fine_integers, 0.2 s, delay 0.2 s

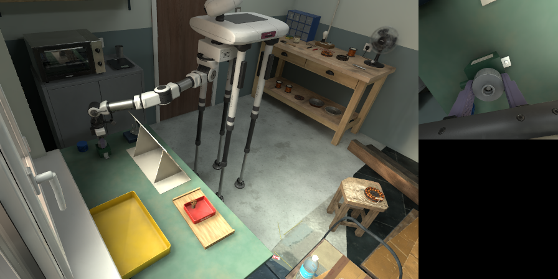R 923 -83 78, -1 0 -100, 19 98 0, 46. Base. Camera 1295 1165 1039, -56 -57 -59, -75 65 9
92269,-8251,7830,-2940,-31214,-51,4597,0,0,0

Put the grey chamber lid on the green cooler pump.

92216,-8328,7830,-2927,-31198,-32,5597,-10,9,0
